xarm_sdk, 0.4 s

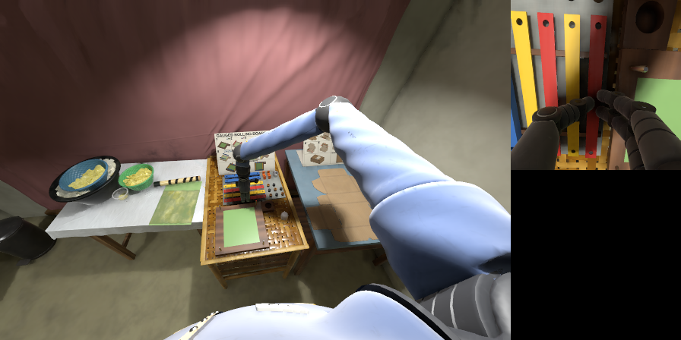R 769 -49 41, 0 0 -100, -100 2 0, 2, tips 0 -14 177, 15 11 178, -15 11 178. Base. Camera 139 -17 934, 69 -11 -72, -16 -99 0
arm.set_servo_cartesian([769.4, -48.7, 41.0, -179.8, 0.1, -91.0])
arm.set_gripper_position(11)
arm.move_thumb(0.0, -13.6, 176.6)
arm.move_index(15.2, 10.8, 178.2)
arm.move_middle(-15.2, 10.9, 178.2)
base.move(0.0, 0.0, 0.0)

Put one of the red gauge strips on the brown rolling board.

arm.set_servo_cartesian([765.8, -45.9, 92.5, -179.8, 0.1, -92.5])
arm.set_gripper_position(0)
arm.move_thumb(0.0, -9.2, 174.6)
arm.move_index(15.2, 7.7, 177.0)
arm.move_middle(-15.2, 7.9, 177.0)
base.move(0.3, 0.0, 0.0)
